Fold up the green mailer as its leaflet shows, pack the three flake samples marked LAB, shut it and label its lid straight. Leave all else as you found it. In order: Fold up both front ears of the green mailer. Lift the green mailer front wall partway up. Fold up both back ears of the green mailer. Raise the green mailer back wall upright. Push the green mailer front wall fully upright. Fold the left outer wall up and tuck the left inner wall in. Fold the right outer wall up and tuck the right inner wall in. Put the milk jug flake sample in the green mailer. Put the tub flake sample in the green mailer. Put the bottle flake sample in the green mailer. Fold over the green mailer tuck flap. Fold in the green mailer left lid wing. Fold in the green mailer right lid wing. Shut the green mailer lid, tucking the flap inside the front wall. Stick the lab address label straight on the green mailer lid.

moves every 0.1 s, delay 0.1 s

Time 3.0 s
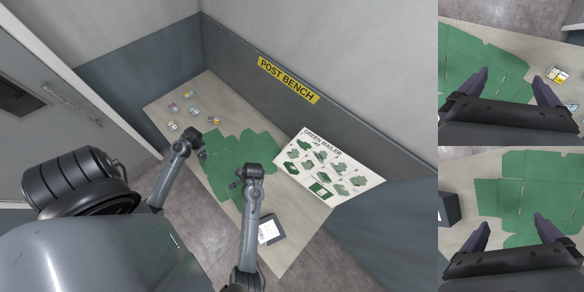C566 R534698285500600500435500576094e521650196 L472702326500600500435500576094e435652245

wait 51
B500505498
B500513495
B500523491
B501534487
B501543483
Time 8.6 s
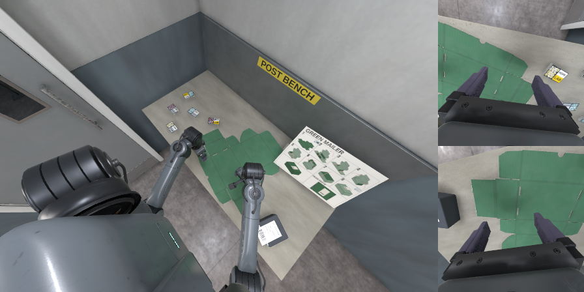C566 R534698285500600500435500576094e521650196 L473702326500600500435500576094e435652245

B501550480
B502556477
B502560475
B502563474
B502566474
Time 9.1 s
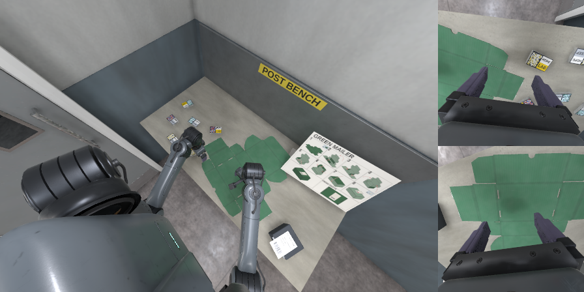C566 R534698285500600500435500576094e521650196 L472702326500600500435500576094e435652245

B502566474
B502565474
B502562475
B502557477
B501551479
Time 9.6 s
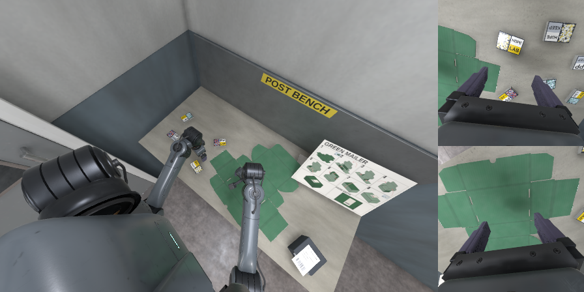C566 R534698285500600500435500576094e521650196 L472702327500600500435500576094e435652245

B501544482
B501535486
B500526489
B500517493
hold
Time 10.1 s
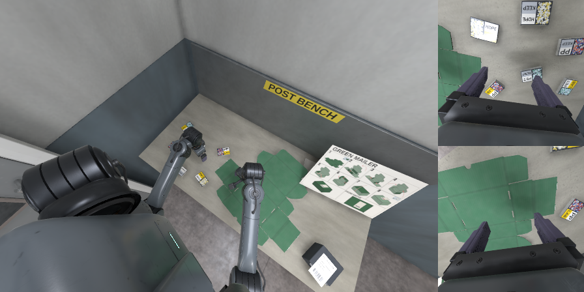C566 R534698285500600500435500576094e521651196 L472702327500600500435500576094e435652245

hold
hold
hold
hold
hold
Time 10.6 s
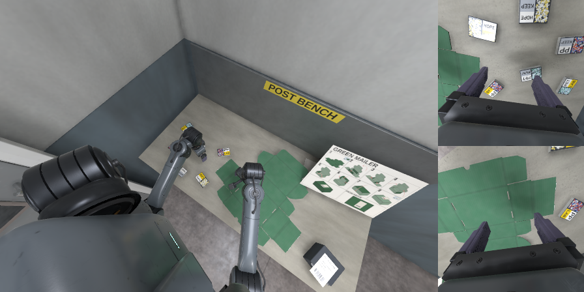C566 R534698285500600500435500576094e521650196 L472702326500600500435500576094e435652245

hold
hold
hold
R502500501501500499500
R507501502502500497500
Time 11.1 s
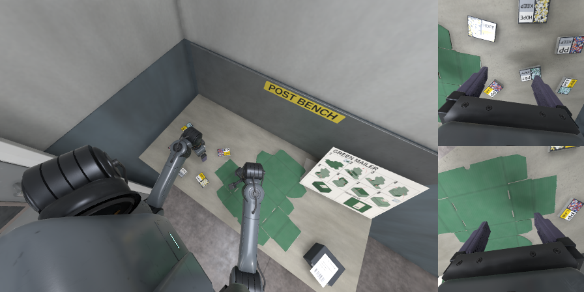C566 R534698285500600500435500576094e521650196 L472702326500600500435500576094e435652245

R514503504504499494500
R520505506506498491500
R525505507508498488500
R527506507510497488500
R528508505512495489500e539496484
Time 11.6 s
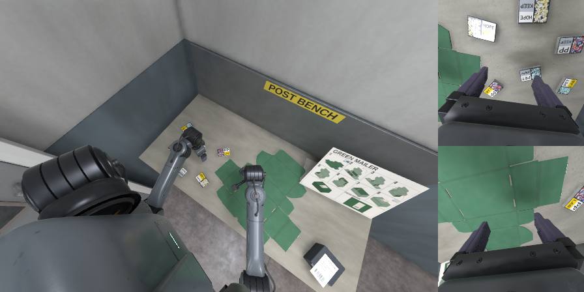C566 R543699288514599509434502575094e530651192 L472702326500600500435500576094e435652245

R528511500512494491500e546492482
R527515492509493494500e547488479
R524519482507493497500e547485477
R523522471504494501500e547481474
R524525458500495505500e544478473
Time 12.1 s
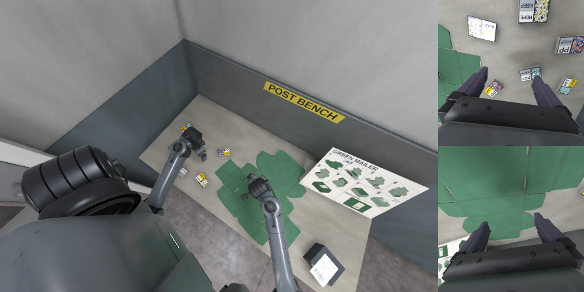C566 R557707285526592530426500567094e555645182 L472702327500600500435500576094e435652245

R523525447496497508500e541475473
R522524437492499509500e537473473
R522520431489502510500e532472474
R521515430488505510500e527473476
R519510433487507509500e521476479
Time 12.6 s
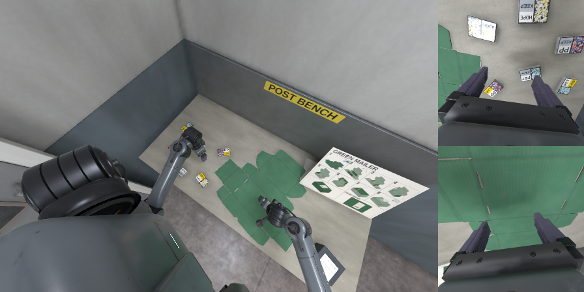C566 R570720254513597522424495565094e576631166 L472702326500600500435500576094e435652245

R515506440488507508500e516479483
R511502452490506506500e512483486
R508500465492505504500e508488491
R504500480495503503500e504494496
R502500493e502498499
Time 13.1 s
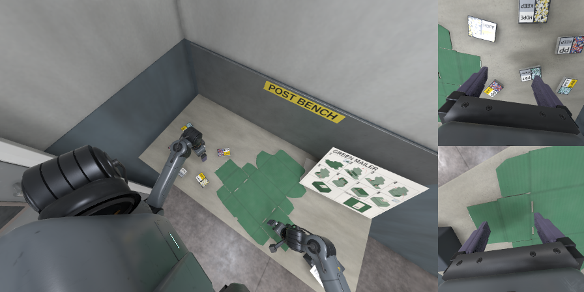C566 R577722225501600502433500574094e585621157 L472702326500600500435500576094e435652245

hold
hold
hold
L501500500
L504499501
L510498502501499499500
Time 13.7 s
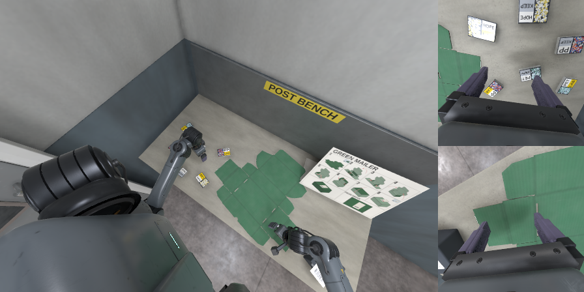C566 R578722223500600500433500574094e585620156 L473702326500600500435500576094e435652245

L517497503503499498500
L524496503504499497500
L530495503504498497500e502501509
L537493502504498496500e504501511
L542492500505498494500e502502512
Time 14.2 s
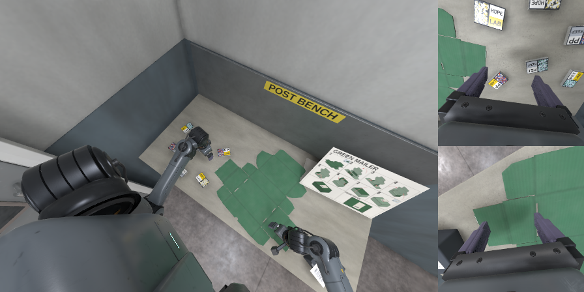C566 R578722223500600500433500574094e585620156 L483700328504600505433498575094e435653248

L546491496505497493500e501503513
L550490492504497492500e502502515
L553489487504497492500e502501517
L554490481503497491500e502501519
L553491475502498490500e503501519
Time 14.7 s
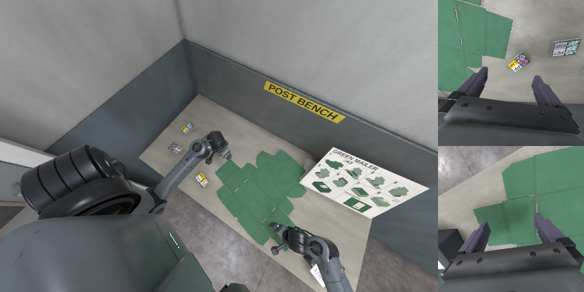C566 R578722223500600500433500574094e585620156 L510695324516598515429501571094e435654257

L553491468501499489500e503501520
L552491462499499489500e504500522
L548494455497500489500e505499523
L542497449496502490500e505498525
L534500445495503491500e506497527
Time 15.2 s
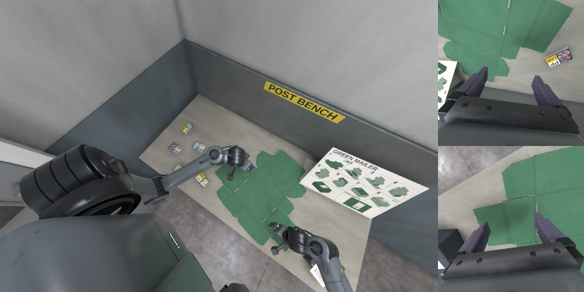C566 R578722223500600500433500574094e585620156 L538690305534593516429514569094e437654271

L526504443494505493500e508495529
L517508444493507496500e511493531
L507513449494509499500e513491532
L496518457495510502500e513490533
L484523465496509505500e513488532
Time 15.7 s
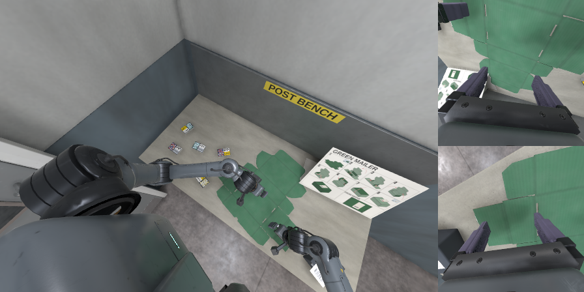C566 R578722223500600500433500574094e585620156 L550694275543590503438527573094e442651288

L475527475496507508500e511486531
L467530486497505511500e510485529
L462529495499503512500e509485527
L460528503500501513500e507486525
L459526509500500513500e506486522
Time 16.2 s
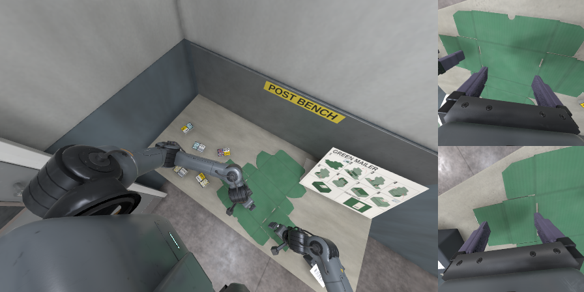C566 R578723223500600500433500574094e585620156 L535709264528596494442522579094e448643305

L460522513501499512500e505486520
L464518515502498511500e504488516
L469515516502498510500e504490512
L474511515502498509500e503492510
L480507511502498507500e503494507
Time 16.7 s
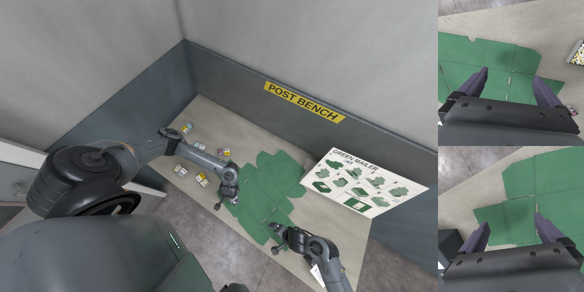C566 R578722223500600500433500574094e585620156 L515720271507600498437506577094e450636315

L487505507e502495505
L494502504501499502500
hold
R500500500
hold
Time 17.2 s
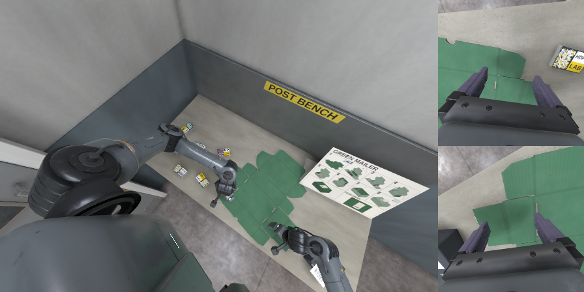C566 R578722223500600500433500574094e585620156 L508722275500600500435500576094e450634318

hold
R500505500500501500460 L500506500500500500460
R500511500500501500460 L499511499500500500460
R499515501500500500460 L498515498500501500460
R499517501 L498518498
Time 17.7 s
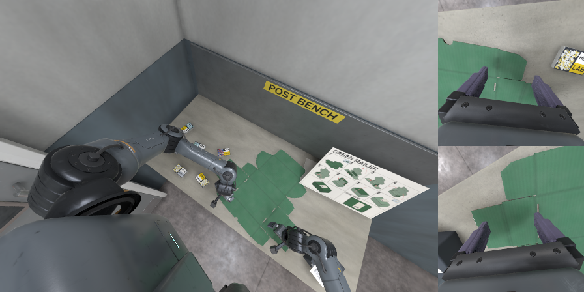C566 R578726223500600500434500575094e585621157 L508726274500600500435500576092e450635317

R500518502 L498518499500500500460
R500517501500500499460 L498517499500500499460
R500513501500500499460 L499513499500500499460
R499510501500500500460 L498510499499500500460
R500510500500500500460 L500510499
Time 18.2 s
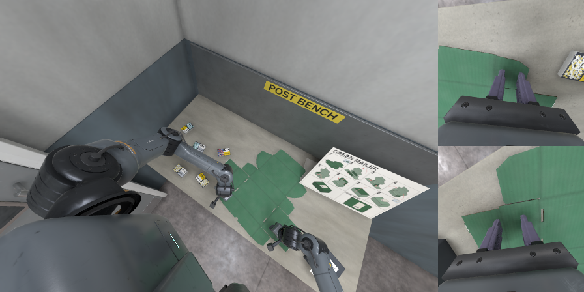C566 R577734224500600500434500575034e582625160 L507734274500600500435500576020e449636315

R500509500 L500509500500500500500
R500506500 L500505500
L500502500
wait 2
R489504499 L490504499
R478506497501501500500 L480506498
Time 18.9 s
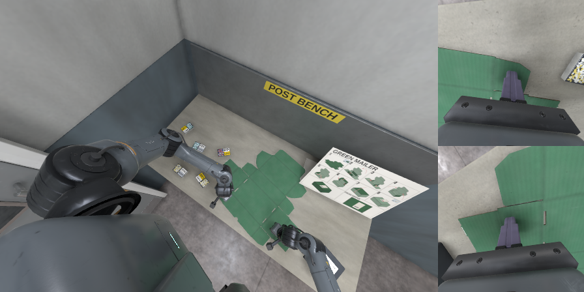C566 R578737224500600500434501575000e581626161 L507737274500600500435500576000e449637314

R468506494 L470507497500501501500
R463506491500501501500 L466507495e483497506
R469506489 L469506492500501501500e486498504
R477506488 L476506490500501501500
R484506490 L483506492
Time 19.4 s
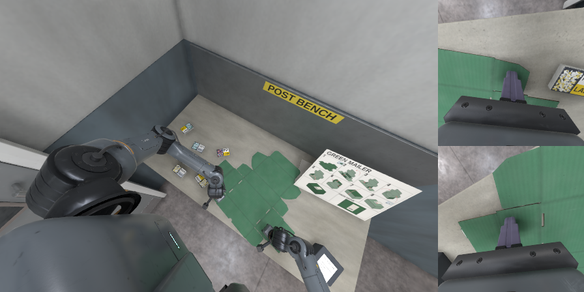C566 R567737222502600501435500576000e578628157 L498737272501600500436501577000e441636317

hold
hold
R493506494499500501500
R493505494 L492505497
hold
Re503504500 L493504497e499507501
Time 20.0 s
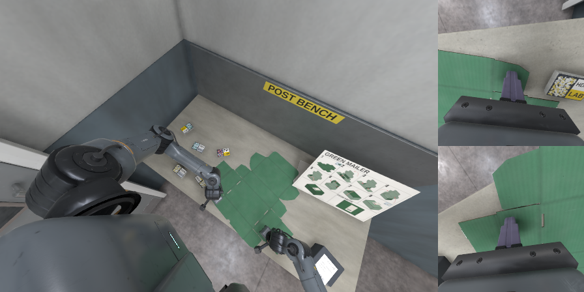C566 R565737221501600501435500576000e578628156 L495737271501600500436501577000e440636317

Re505508498 Le498512503
Re504511496 Le498514503
Re503511497 L495505498e498513502
R496505496e502510497 Le499511502
R496506496e500508498
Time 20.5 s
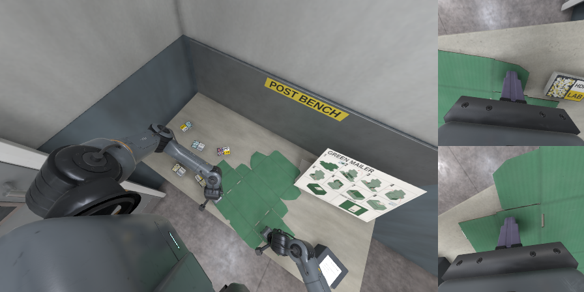C566 R564731220501600501435500576000e580626155 L495731271501600500436500577000e439635318

hold
hold
hold
R497494498 L496506499
R500484502500499500500 L496507499
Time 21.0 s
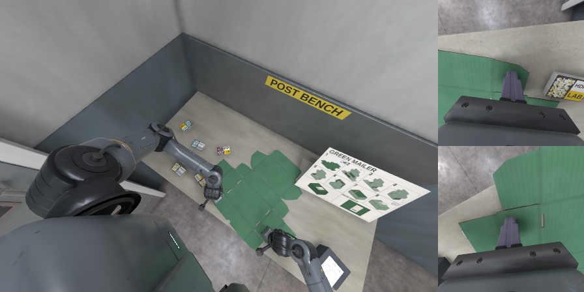C566 R564728220501600500435500576000e581625154 L495729271501600500436500577000e439634319

R510480516504497497500
R519483529508495494500
R524490537510493493500
R526495542511492492500
R528497545512492492500e505497513
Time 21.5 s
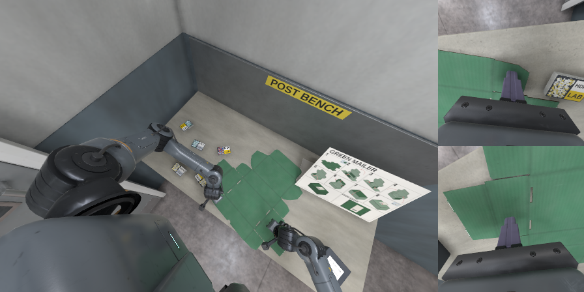C566 R573720234509599513429497570000e583623156 L495729271501600500436501577000e439634319

R527498545512492492500e506497514
R528498544512492491500e504498514
R528498544511492492500
R528498544511492492500
R528498545512491492500
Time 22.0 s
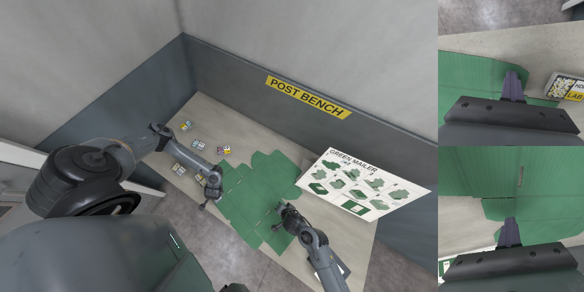C566 R589719259520591535418496557000e585622164 L495728271501600500436501577000e440634319

R527499543512491492500
R527500544512492491500e498502525
R525506541511493492500e495504529
R524510537511493493500e490508530
R518511527509494494500
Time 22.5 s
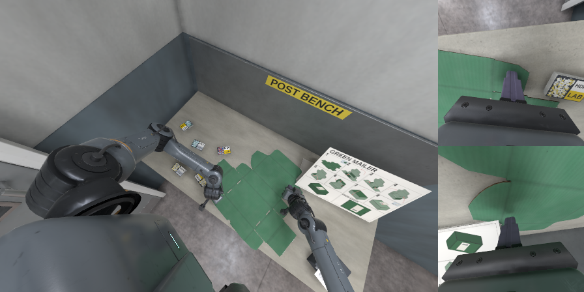C566 R604720283526578557410498543000e584623177 L495728271501600500436501577000e439634319

R512510518506496496500
R505507508503498498500
R501503501
hold
hold
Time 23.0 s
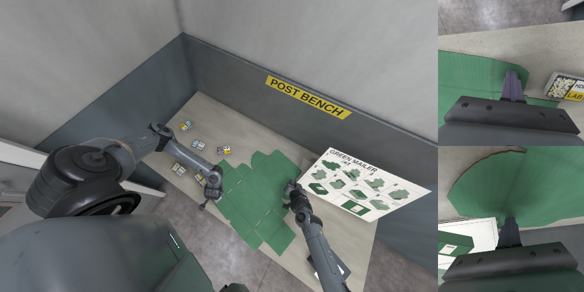C566 R609723290527572564408500538000e579626186 L495728271501600500436501577000e440634319

hold
hold
R499501498
R498501498
hold
R499501499
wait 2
R506501501
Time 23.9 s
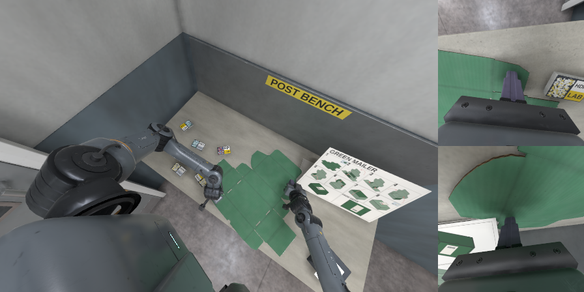C566 R609723290527572564408500538000e579626186 L495728271501600500436501577000e439634319

R512502502
R515502502
R514502501
R515501501
R515501501
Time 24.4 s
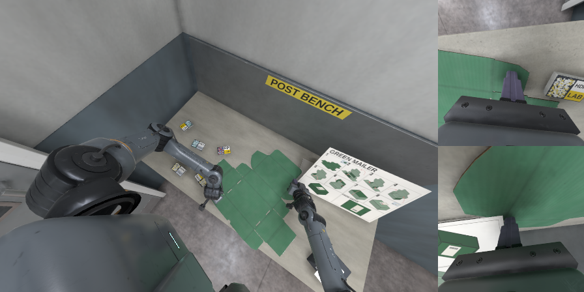C566 R615724291527572564408500538000e579626189 L495728271501600500436501577000e440634319

R521500501
R526499501
R529498500 L495508499
R529498499
R525498497
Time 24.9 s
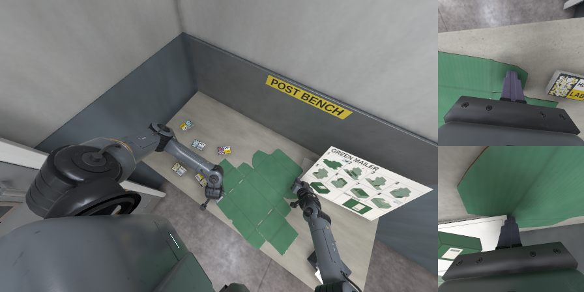C566 R619725292524572565407497537000e577625195 L497728271502600500436501577000e440634319

R520498497
L489508498
hold
R516498496
R508498496500503496500
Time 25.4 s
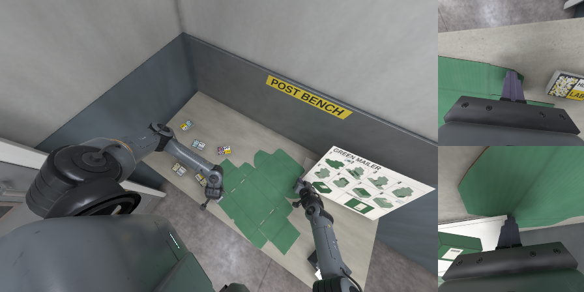C566 R622725293523573565407497537000e577625197 L496728271502600500436501577000e440634319

R499497494500505496500
R492496488501506497500 L493505499
R489497482501505498500e509500472 L494501499
R497499479500504499500 L496492500
R510500481501505499500 L501482503
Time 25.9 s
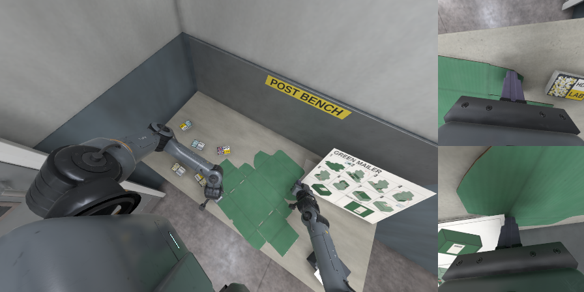C566 R619723288531571563410500544000e579626187 L495728271501600500436501577000e440634319

R518500486501504499500 L518482514
R516501490500503500500 L531489523
R511500495 L538494529
L539498530
L539500530e529492503
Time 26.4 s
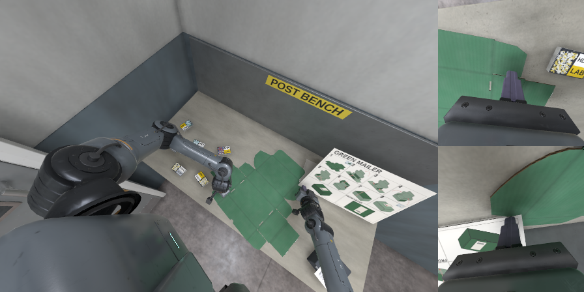C566 R625723281535571561413500549000e581626183 L506721280500600500436500577000e446632321

L540500530
L541499530
L540500529
L540500529
L540500530
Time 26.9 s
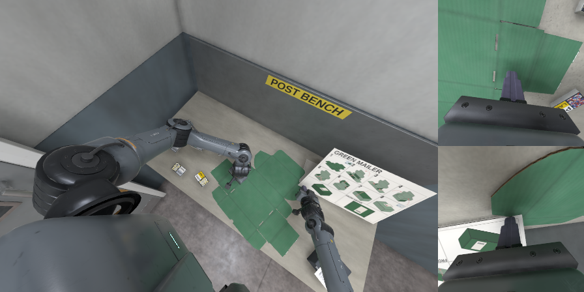C566 R625723281535571561413500549000e581626183 L528721296500600500436500577000e463628320

L538501529
L534503526
L522510517
L510516508
L502516502
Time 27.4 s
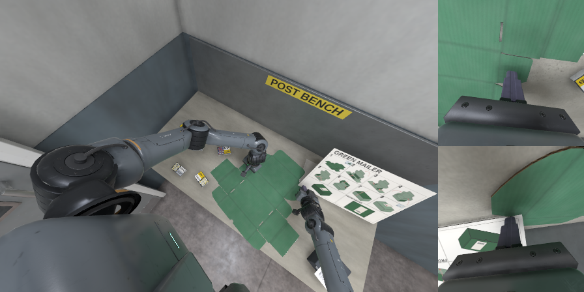C566 R625723281535571561413500549000e581626183 L547723310500600500436500577000e480623315

L500512500
L498511499
L496511498
L496510498
hold
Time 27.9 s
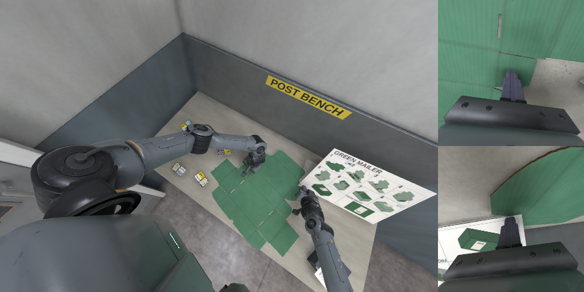C566 R625723281535571561413500549000e581626183 L548729310500600500436500577000e482625312

hold
hold
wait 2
R500499499e505503495 L496509498e499506503
Re509506491 Le497511506
Re509508489 Le495514506
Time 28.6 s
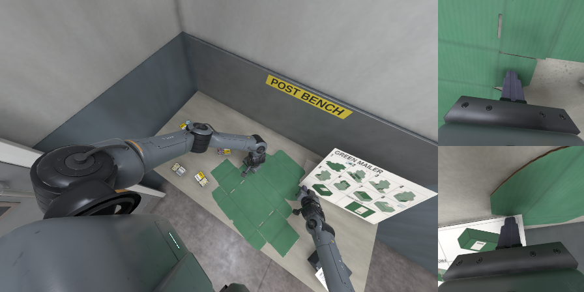C566 R625721281535571561413500549000e581624182 L548726310500600500436500577000e481623313

Re508508490 Le495514505
R499501499e507508492 L496510498e496514504
Re505506494 Le497512502
hold
hold
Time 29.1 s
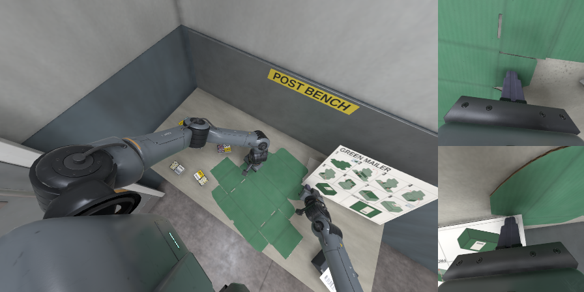C566 R625714281535571561413500549000e585621177 L548719310500600500436500577000e479621317

hold
hold
hold
R501501502
R503501507500501500500
R505499509
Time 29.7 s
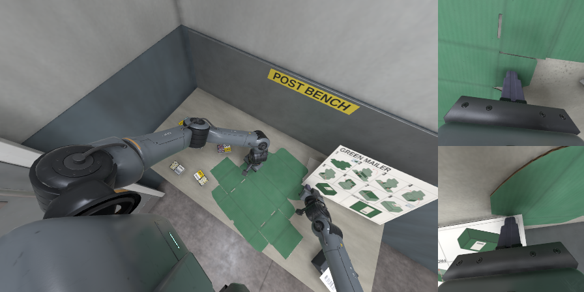C566 R626714281535571561413500549000e585621178 L548719310500600500436500577000e479622317

R505498509
R506498510
R506498511
R506498511
R506498510
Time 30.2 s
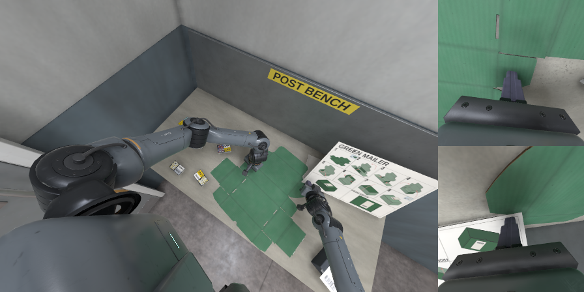C566 R628713287535571561413500550000e584622184 L548719311501600500436500577000e479622317

R507498513
R509498518
R511498522
R513497525
R514497529
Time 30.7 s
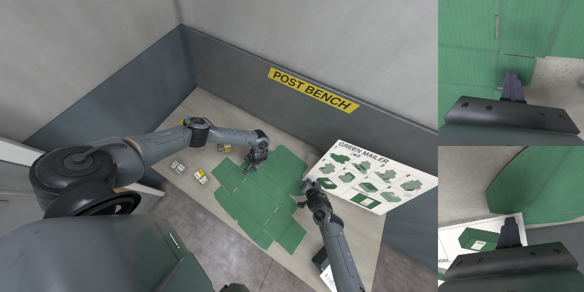C566 R628714288535572560413500550000e584621187 L548719311501600501436500577000e480621318

R502498504501500500505 L502498504500500500500 B500500500
hold
hold
hold
hold
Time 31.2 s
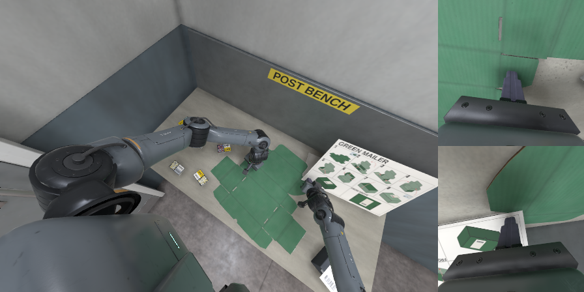C566 R629713290534572561413500549000e583621187 L549718312501600501436500577000e480621317

L499504499499500500500
L496509498499500501500
L494511497499500501500
L492515496
L492516495
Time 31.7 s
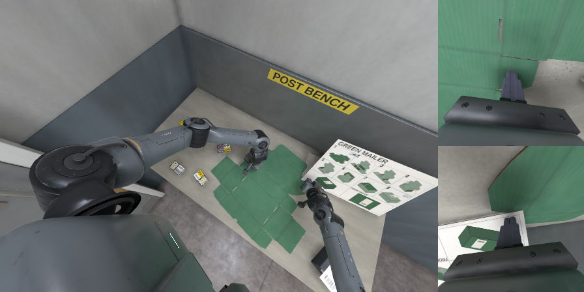C566 R629713290534572561413500549000e583622187 L548719312501600500436500576000e480622317

hold
hold
R499500499
R501498501
R502496504
R502494506
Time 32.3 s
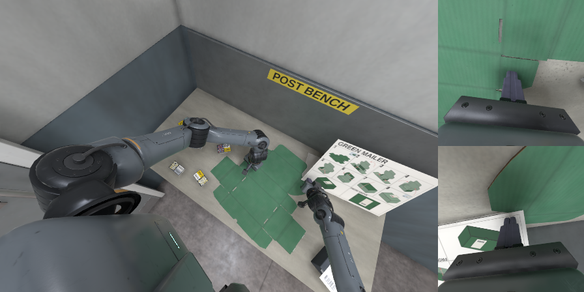C566 R629713290534572560413500549000e583621187 L548719312501600500436501576000e479622317

R503493507
R503493509
R504494510
R505494512
R506494514
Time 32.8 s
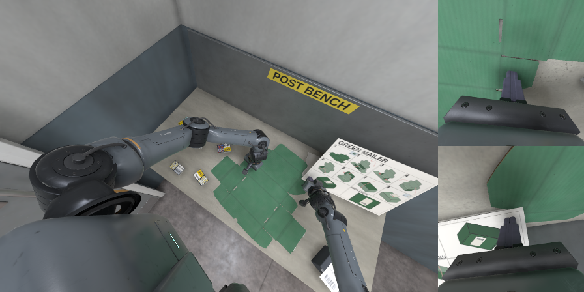C566 R630711291534573559413500549000e584620189 L548719312501600501435500576000e479622317

R507494517
R508493519
R509492522
R510492524
R511491525
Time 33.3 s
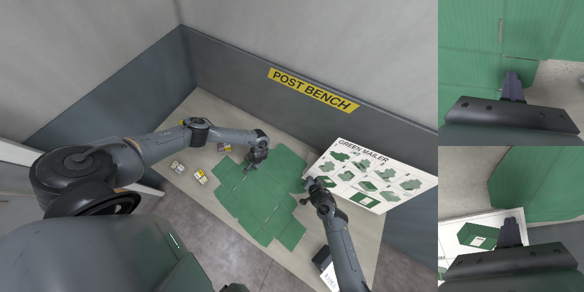C566 R630711292533574558413500549000e584620191 L548719312501600501435500576000e480621318

R511491525
hold
hold
hold
hold
